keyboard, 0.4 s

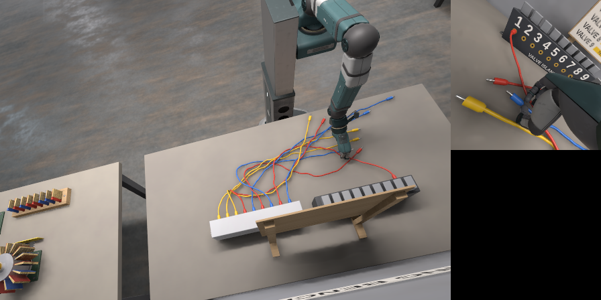R 345 1185 514, 9 100 1, 8 0 -100, 2, tips 18 34 106, 18 60 108, 6 44 74. Base. Camera 2004, -17 89 43, 98 18 0

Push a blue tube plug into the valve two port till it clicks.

> f3 x1 thumb 0 0 1 index 0 2 2 middle 0 0 2
